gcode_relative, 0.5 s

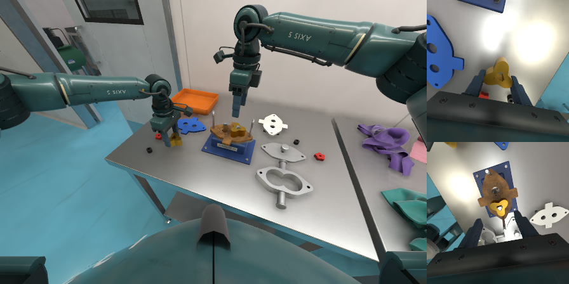R 517 -83 193, -1 0 -100, 92 -40 -1, 68. L 522 165 48, -1 0 -100, -94 35 0, 52. Base. Head 0 45. Camera 111 1 437, 71 0 -70, 0 -100 0

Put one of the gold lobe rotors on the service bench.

T1 G91 G1 X4.2 Y3.0 Z-6.2 A-0.1 B-0.2 C2.4 S67.6
T2 G91 G1 X0.0 Y0.5 Z-9.8 A0.0 B0.0 C0.0 S42.0
